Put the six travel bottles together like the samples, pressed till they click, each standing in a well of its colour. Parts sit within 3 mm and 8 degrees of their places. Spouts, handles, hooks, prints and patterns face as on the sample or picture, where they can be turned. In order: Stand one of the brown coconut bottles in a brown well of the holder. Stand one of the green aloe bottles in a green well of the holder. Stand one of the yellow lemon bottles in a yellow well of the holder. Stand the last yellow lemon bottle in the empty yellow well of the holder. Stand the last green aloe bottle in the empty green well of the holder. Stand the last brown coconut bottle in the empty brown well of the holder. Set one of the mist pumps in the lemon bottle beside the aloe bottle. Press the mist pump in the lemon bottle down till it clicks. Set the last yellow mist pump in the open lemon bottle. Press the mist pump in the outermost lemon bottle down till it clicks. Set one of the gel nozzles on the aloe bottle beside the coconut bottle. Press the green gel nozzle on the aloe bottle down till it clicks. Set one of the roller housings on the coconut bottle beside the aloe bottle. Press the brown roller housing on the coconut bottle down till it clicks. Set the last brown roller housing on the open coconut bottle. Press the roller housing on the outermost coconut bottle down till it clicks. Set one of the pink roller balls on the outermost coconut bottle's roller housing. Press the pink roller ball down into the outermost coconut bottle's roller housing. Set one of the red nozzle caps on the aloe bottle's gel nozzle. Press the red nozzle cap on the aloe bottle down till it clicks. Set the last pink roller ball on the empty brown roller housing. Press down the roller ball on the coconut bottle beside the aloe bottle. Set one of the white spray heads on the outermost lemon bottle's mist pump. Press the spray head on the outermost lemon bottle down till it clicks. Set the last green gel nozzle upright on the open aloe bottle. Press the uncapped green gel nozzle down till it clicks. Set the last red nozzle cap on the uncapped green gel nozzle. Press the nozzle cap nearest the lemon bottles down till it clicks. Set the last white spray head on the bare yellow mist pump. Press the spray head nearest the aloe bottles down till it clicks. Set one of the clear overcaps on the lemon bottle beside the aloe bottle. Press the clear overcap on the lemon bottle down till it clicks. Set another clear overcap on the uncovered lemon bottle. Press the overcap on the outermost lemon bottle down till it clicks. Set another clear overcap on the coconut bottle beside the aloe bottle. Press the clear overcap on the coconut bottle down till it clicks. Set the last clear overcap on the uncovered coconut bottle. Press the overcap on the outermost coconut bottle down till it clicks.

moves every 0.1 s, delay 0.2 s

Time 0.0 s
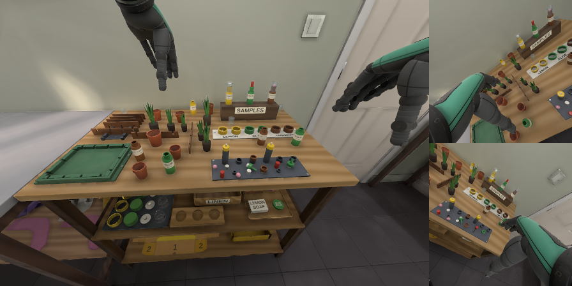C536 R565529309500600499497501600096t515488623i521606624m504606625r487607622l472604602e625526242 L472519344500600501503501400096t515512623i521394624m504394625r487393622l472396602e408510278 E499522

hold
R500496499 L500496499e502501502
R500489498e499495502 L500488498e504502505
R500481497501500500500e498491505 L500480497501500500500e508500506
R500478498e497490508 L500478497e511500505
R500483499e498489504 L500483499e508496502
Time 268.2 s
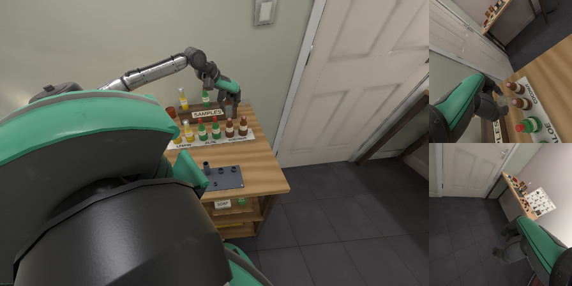C545 R621548202500600500572501569010t515529625i515565625m506543574r490540566l479539559e566541121 L507578377495599515402498479014t515474625i515435625m507456565r490458557l478459552e413537325 E557542

L499514500e500503500
L499514500e499504499
L500512500
L500510500
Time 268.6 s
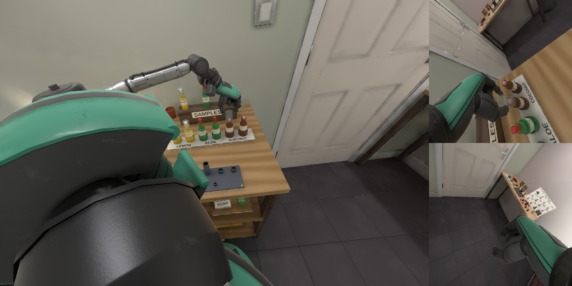C545 R621549202500600500572500569010t515529625i515565625m506543574r490540566l479539559e566541121 L507585377494599514402497480014t515474625i515435625m507456565r490458557l478459552e413538325 E557542

L500507500
L500505500
hold
hold
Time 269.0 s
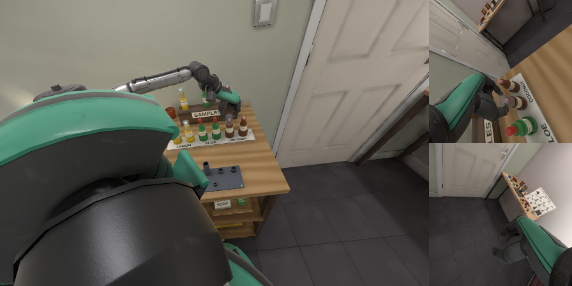C545 R621549202500600500572501569010t515529625i515565625m506543574r490540566l479539559e566541121 L507588377494599514402497480014t515474625i515435625m507456565r490458557l478459552e413538325 E557542

hold
Lt500496499i500503499
L500499499t500499500i500501500
L500498499t500501500i500499500
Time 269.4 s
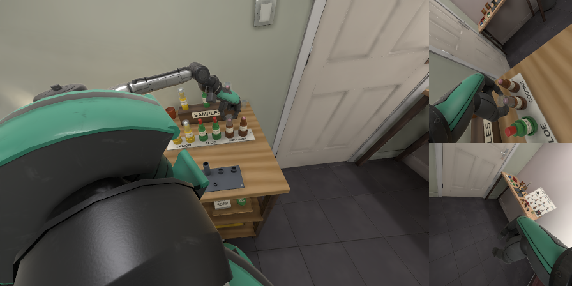C545 R621549202500600500572501569010t515529625i515565625m506543574r490540566l479539559e566541121 L507588377495599514402498480014t515474625i515434625m507456565r490458557l478459552e413538325 E557542

L500497500t500502500i500499500
L500493500t500502500i500498500
L500489500t500503500i500497500
L500487500t500503500i500495500m500501504r500500502l500501502
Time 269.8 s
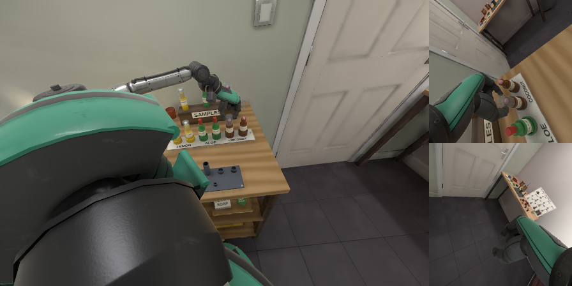C545 R621549202500600500572501569010t515529625i515565625m506543574r490540566l479539559e566541121 L507587377495599514402498480017t515477625i515433625m507456565r490458557l478459552e413538325 E557542

L501487501m500500506r500500504
L506489503496500498500m500500506r500501503l501502503
L511492505492500497500m500500505r500502504l501502503
L514498506491499496500r500502503l501501503
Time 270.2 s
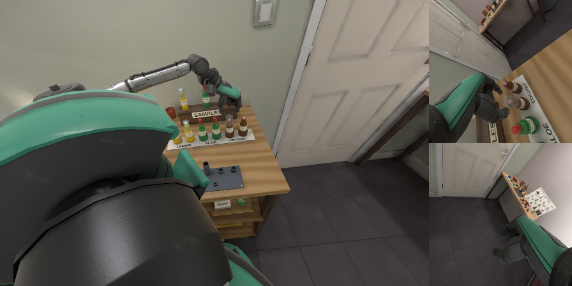C545 R621549202500600500572501569010t515529625i515565625m506543574r490540566l479539559e566541121 L508581377496599510402498480022t515479625i515428625m507456571r490459561l479461555e414538326 E557542

L513505506491499496500m500500502r500501503l500500502
L508508504494500498500r500500502l500500502
L503508501l500500502
L500508499r500499501
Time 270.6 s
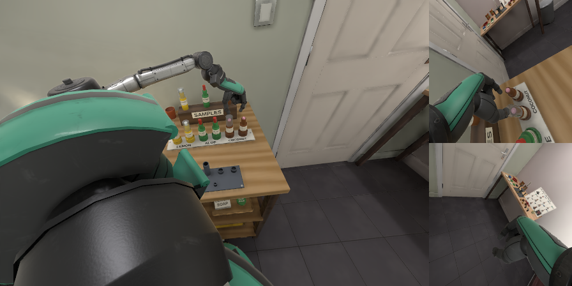C545 R621549202500600500572501569010t515529625i515565625m506543574r490540566l479539559e566541121 L513583379500600500402500479023t515479625i515427626m507456573r490461564l479461558e419537331 E557542

L499509499r500499501
L499513500
L499517501t501500500
L499520501
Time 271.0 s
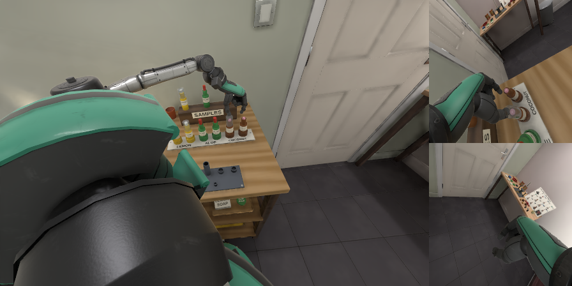C545 R621549202500600500572500569010t515529625i515565625m506543574r490540566l479539559e566542122 L513584379500600500402500479022t514479624i515427626m507456574r490460566l479461559e419537332 E557542

L498522501
L498523501t502499501
L498521501t503499501
L498515502
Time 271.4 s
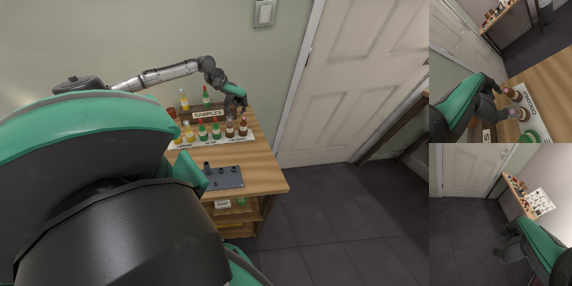C545 R621549202500600500572500569010t515529625i515565625m506543574r490540566l479539559e566542123 L514585380499600501402499479023t513480623i515427626m507456574r490460566l479461559e420536333 E557542

L498508502
L498501501t504499502
L499495500
L499495500t502500501
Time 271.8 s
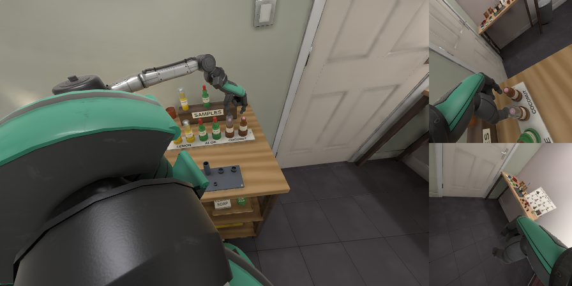C545 R621549202500600500572501569010t515529625i515565625m506543574r490540566l479539559e566541121 L513584379498600500402498479022t516479624i515427626m507456574r490460566l479461559e420536332 E557542

L500496499t499500500
L500498499t498501499
hold
hold
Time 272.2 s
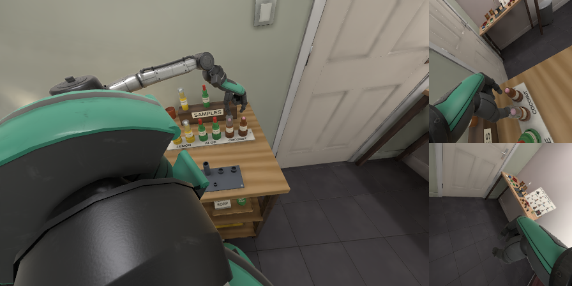C545 R621549202500600500572500569010t515529625i515565625m506543574r490540566l479539559e566541121 L513583379500600500402500479022t516479625i515427626m507456574r490460566l479461559e419536331 E557542

L494500499t499500500e494505496
L487499497
L484498496
L486498496
